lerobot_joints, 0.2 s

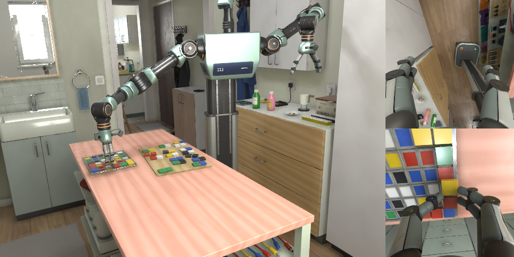R joints 9 59 52 62 -77 -46, 381 -698 51, 5 2 -100, 97 23 5, 25, tips 0 -21 146, 12 22 146, -12 21 147. L joints 13 121 139 -60 77 -48, 314 325 392, 0 0 -100, 0 -100 0, 126, tips 0 75 145, 12 -74 147, -12 -74 147. Torso joints 820. Base. Camera 1838 -603 564, -94 20 -26, 22 98 -4
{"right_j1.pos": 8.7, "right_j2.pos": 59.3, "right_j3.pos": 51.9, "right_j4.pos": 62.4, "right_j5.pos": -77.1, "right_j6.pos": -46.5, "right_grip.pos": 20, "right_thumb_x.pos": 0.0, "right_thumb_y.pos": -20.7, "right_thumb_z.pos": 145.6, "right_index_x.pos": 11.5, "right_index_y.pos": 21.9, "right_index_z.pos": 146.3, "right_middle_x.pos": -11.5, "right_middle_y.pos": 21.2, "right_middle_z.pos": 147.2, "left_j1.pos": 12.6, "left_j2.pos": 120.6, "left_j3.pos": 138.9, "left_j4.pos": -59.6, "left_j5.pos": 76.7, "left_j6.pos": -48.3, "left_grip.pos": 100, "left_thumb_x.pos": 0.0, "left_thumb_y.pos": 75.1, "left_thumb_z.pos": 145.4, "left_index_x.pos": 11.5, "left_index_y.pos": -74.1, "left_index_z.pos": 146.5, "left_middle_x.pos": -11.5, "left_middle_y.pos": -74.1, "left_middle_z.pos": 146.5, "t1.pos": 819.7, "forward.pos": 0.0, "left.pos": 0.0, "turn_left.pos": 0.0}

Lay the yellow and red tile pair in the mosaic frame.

{"right_j1.pos": 13.4, "right_j2.pos": 58.1, "right_j3.pos": 45.7, "right_j4.pos": 59.7, "right_j5.pos": -77.1, "right_j6.pos": -51.3, "right_grip.pos": 8, "right_thumb_x.pos": 0.0, "right_thumb_y.pos": -11.7, "right_thumb_z.pos": 142.8, "right_index_x.pos": 11.5, "right_index_y.pos": 16.8, "right_index_z.pos": 144.8, "right_middle_x.pos": -11.5, "right_middle_y.pos": 12.6, "right_middle_z.pos": 144.9, "left_j1.pos": 12.8, "left_j2.pos": 120.2, "left_j3.pos": 138.9, "left_j4.pos": -59.9, "left_j5.pos": 77.1, "left_j6.pos": -48.1, "left_grip.pos": 100, "left_thumb_x.pos": 0.0, "left_thumb_y.pos": 75.1, "left_thumb_z.pos": 145.4, "left_index_x.pos": 11.5, "left_index_y.pos": -74.1, "left_index_z.pos": 146.5, "left_middle_x.pos": -11.5, "left_middle_y.pos": -74.1, "left_middle_z.pos": 146.5, "t1.pos": 819.7, "forward.pos": -0.1, "left.pos": 0.0, "turn_left.pos": 0.0}
